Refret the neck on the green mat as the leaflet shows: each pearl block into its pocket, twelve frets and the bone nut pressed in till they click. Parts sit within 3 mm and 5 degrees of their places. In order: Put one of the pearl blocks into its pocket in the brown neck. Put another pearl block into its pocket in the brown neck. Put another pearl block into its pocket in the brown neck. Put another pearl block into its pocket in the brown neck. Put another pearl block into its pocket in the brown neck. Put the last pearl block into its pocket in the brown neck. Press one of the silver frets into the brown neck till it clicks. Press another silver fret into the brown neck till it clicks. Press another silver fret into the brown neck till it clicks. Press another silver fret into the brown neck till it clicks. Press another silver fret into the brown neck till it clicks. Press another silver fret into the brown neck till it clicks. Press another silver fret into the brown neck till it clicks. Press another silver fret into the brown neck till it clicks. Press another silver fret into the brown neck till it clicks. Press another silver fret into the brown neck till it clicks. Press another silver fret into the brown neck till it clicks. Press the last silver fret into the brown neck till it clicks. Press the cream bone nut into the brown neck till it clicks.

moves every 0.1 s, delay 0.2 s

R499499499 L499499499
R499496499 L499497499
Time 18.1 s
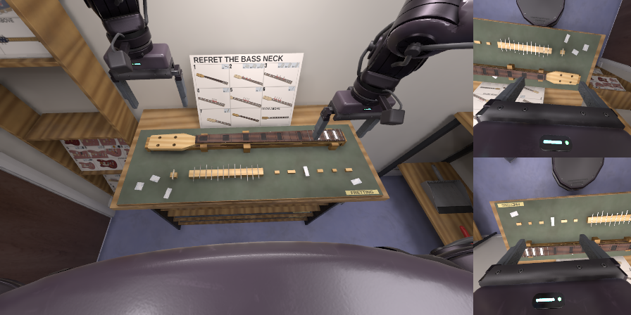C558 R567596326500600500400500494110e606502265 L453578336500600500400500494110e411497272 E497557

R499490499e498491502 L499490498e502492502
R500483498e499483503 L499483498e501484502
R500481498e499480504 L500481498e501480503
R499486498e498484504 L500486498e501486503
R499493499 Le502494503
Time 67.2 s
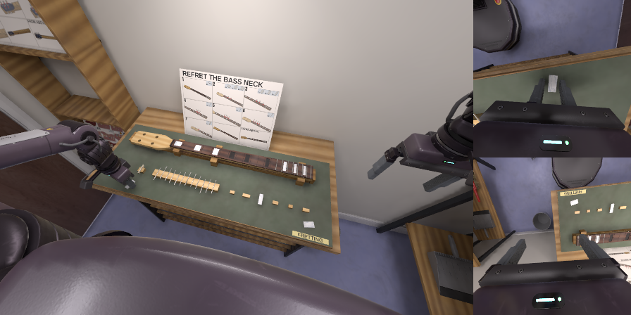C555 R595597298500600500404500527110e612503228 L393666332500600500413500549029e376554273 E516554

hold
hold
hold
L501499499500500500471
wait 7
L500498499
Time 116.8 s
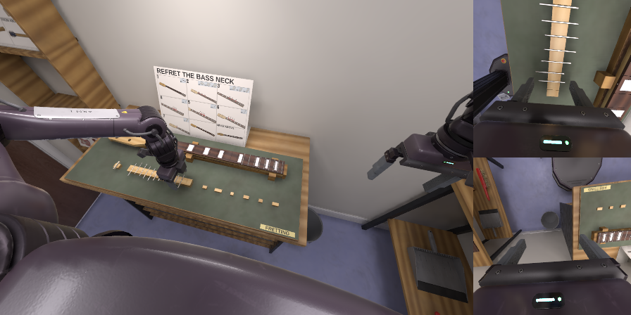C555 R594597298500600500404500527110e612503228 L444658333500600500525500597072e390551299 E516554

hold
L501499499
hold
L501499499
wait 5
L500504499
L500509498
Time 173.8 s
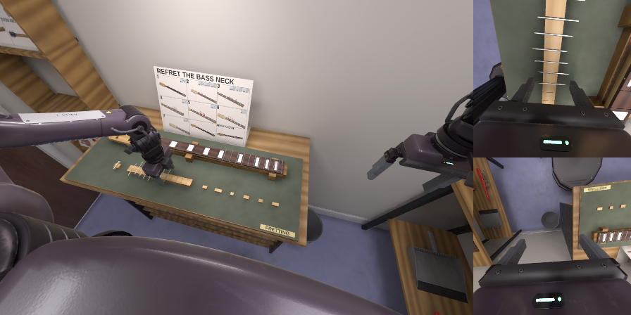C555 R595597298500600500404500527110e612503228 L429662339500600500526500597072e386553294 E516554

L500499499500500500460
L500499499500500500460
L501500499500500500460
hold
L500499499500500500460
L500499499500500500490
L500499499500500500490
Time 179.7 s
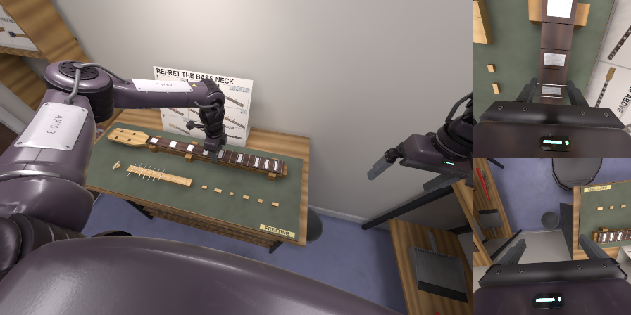C555 R594597298500600500404500527110e611503228 L479656362500600500526500597067e427553321 E516554

L499498499
L499493499
L499489499
L500492499
hold
hold
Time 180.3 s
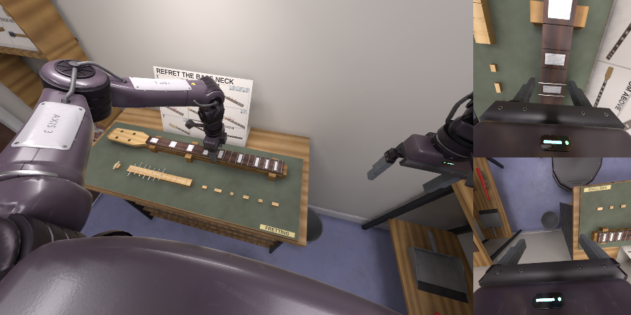C555 R594597298500600500404500527110e611503227 L479654362500600500526500597068e426552321 E516554

L499499500500500500460
L499499499500500500460
L499499499500500500460
hold
hold
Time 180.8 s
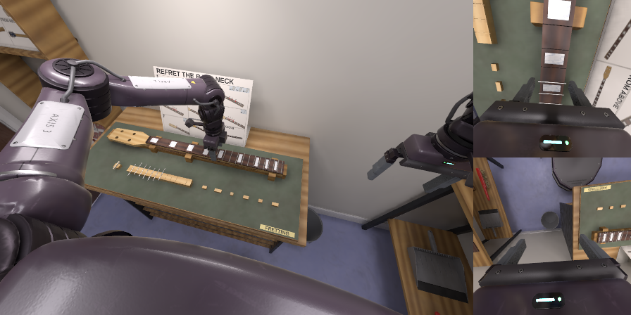C555 R594597298500600500404500527110e611503227 L479653362500600500526500597068e426552321 E516554

L500500499501500499466
hold
L499499498500500500500
hold
hold
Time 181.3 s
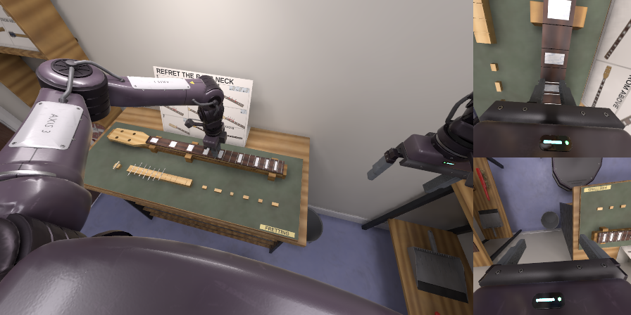C555 R594597298500600500404500527110e611503228 L479653362500600500526500597028e425552321 E516554

L499500499
L499502499
L499504499
L500506499
L500508499
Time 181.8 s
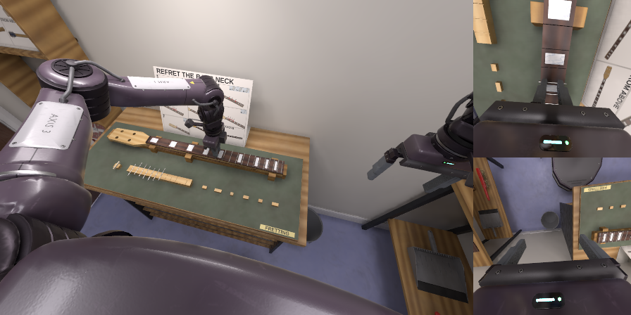C555 R594597298500600500404500527110e611503228 L479654362500600500526500597020e425552321 E516554

hold
L499508499
hold
hold
L499501499
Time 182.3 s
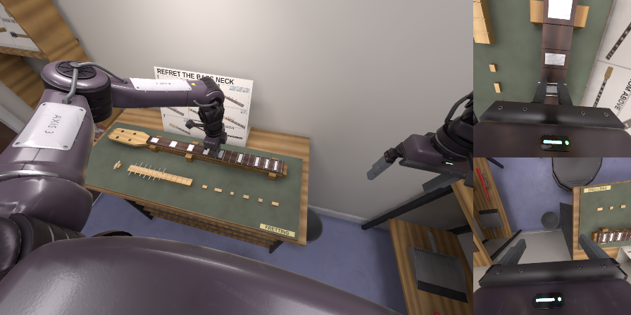C555 R594597298500600500404500527110e612503229 L479655363500600500526500597020e426553322 E516554

L499496499
L499493499
L498492498
L492494495
L486496492500500500540
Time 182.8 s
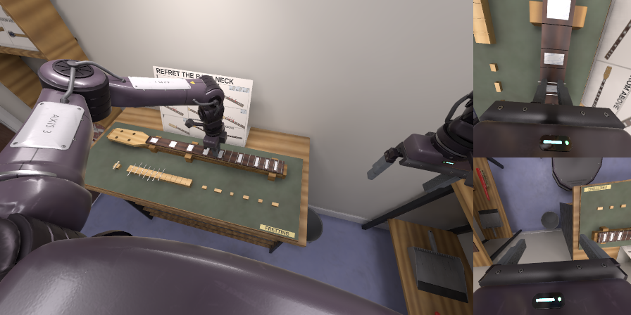C555 R594597298500600500404500527110e611503227 L479653362500600500526500597020e425552320 E516554

L477498490500500500540
L469499489500500500540e476495491
L461500485500500501540
L456500482500500501532
L452500480
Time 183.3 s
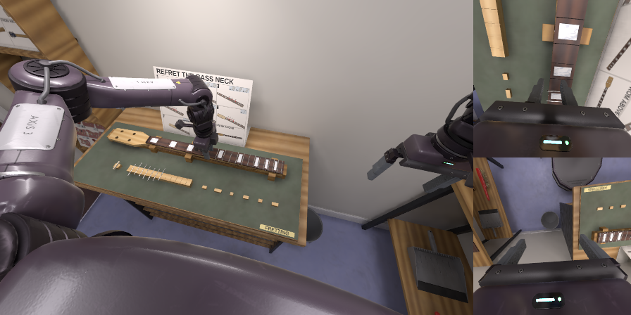C555 R594598298500600500404500527110e612503228 L467652358500600500526500597047e412550316 E516554

L452499480500500499500
L452501480
L453504481
L457507483
L462509485
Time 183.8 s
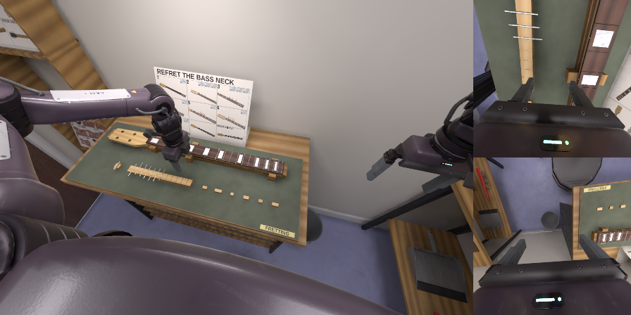C555 R594598298500600500404500527110e612503228 L441653348500600500526500597072e391551300 E516554

L470510488
L479509490
L487507493
L494504496
L498501498
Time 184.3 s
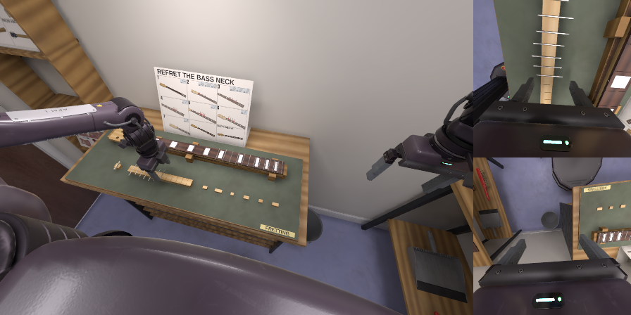C555 R595598298500600500404500527110e612503228 L425658342500600500526500597072e384552291 E516554

hold
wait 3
L501499499
L502499499
hold
hold
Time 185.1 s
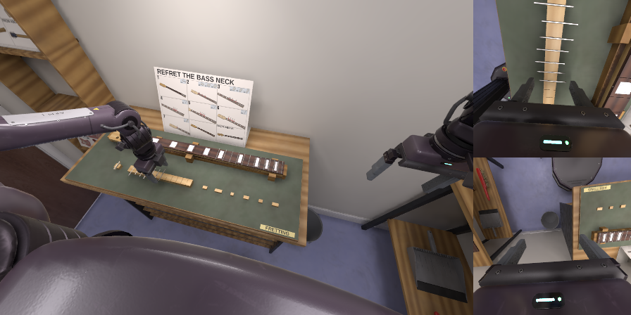C555 R595598298500600500404500527110e612503228 L424659341500600500526500597072e384553290 E516554

hold
L500499499
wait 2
L500505500
L500510500
L501511499
L500508499
L500504499
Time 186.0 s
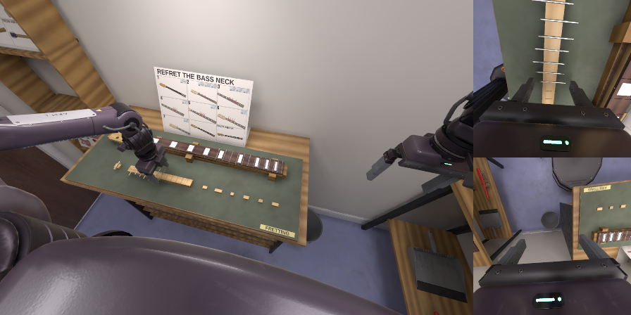C555 R594598298500600500404500527110e612503228 L424662341500600500526500597072e385553291 E516554

hold
hold
L500499499500500500460
L500499499500500500460
L501499499500500500460
hold
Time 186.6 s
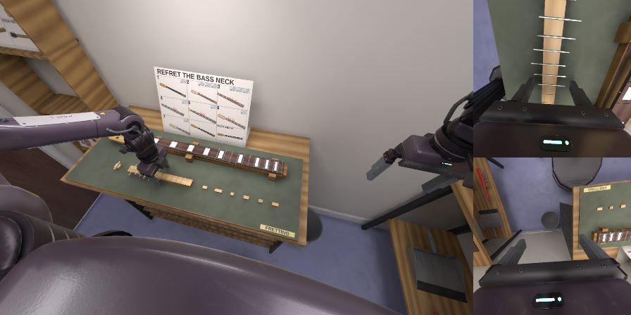C555 R594598298500600500404500527110e612503228 L424664341500600500526500597072e385554292 E516554

L500499499500500500460
L500499499500500500460
L500499499500500500490
L500497499500500500490
L500496499501500500490
L500495499
hold
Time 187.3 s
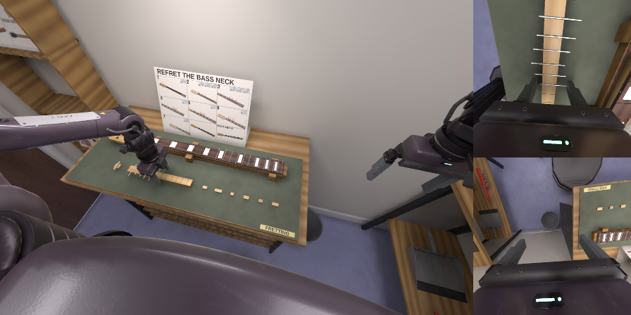C555 R594598298500600500404500527110e612503228 L424664341500600499526500597059e385554292 E516554

hold
hold
hold
L499496496
L499496493
L499496492
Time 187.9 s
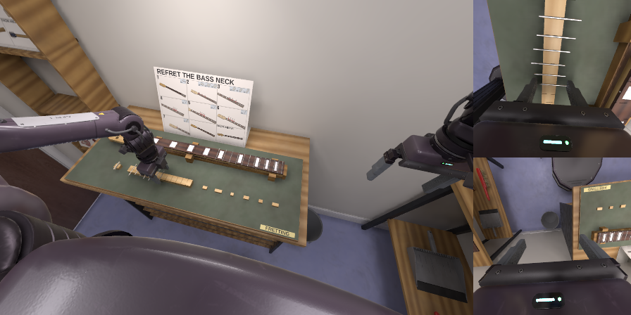C555 R594598298500600500404500527110e612503228 L424664341500600500526500597059e385554291 E516554

hold
hold
hold
L499496493
hold
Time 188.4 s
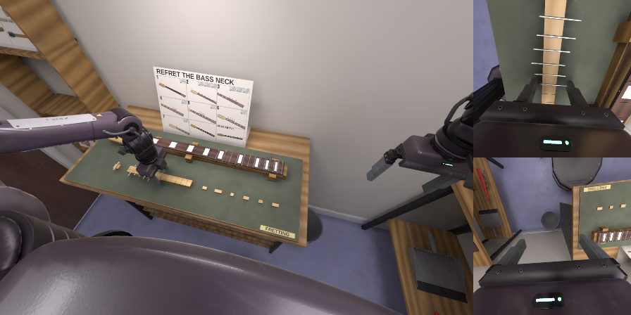C555 R594598297500600500404500527110e612503227 L424664340501600502526498597059e384554289 E516554

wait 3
L498496491
L498496490
L498496490498500501500
hold
hold
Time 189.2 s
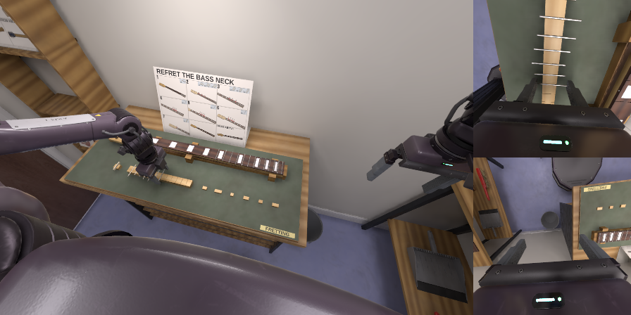C555 R594598297500600499404500527110e612503226 L424663339501600502526498597059e383554288 E516554

hold
hold
hold
hold
hold
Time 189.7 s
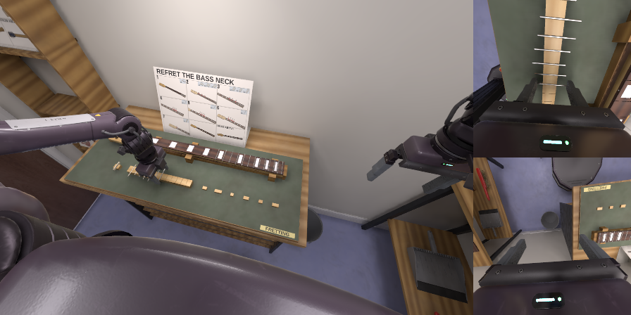C555 R594598297500600500404500527110e612503226 L424663339501600502526498597059e383554288 E516554

hold
L498496491
L500494491
L504490494
L509486497
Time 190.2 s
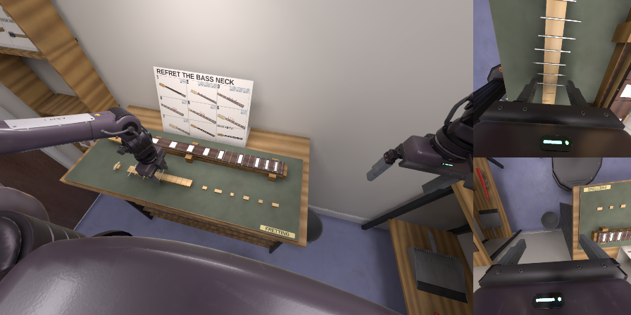C555 R594598297500600500404500527110e612503227 L423662339501600502526498597059e383554288 E516554

L516486501498500500460
L514490503499500500460
L506496502499500500460
L501500500499500500460
L500500499500500500460
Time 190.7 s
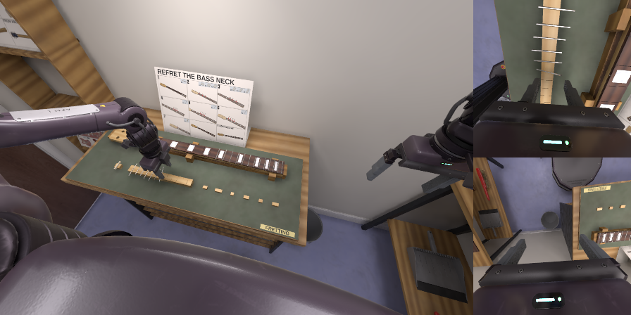C555 R594598298500600500404500527110e612503228 L429657342500600500525500597049e385553292 E516554

L500499498500500500472
hold
hold
hold
L500499499501500500540
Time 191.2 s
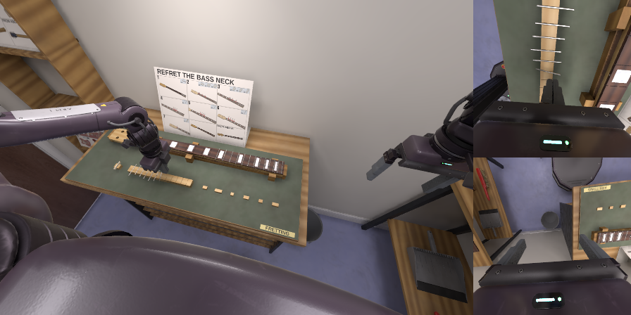C555 R594598298500600500404500527110e612503228 L429657342500600500525500597000e386553292 E516554

L500499499503500500540
L499497498507500499540
L498496497510500497540
L495498496513500496540
L493500495516500496540
